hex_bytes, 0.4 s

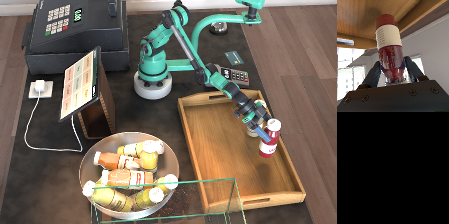R 336 999 880, 70 54 -47, 55 0 83, 48. Camera 1147, 2 72 69, 100 -2 0

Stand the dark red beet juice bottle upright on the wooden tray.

90981E8C17FC80381B7CB
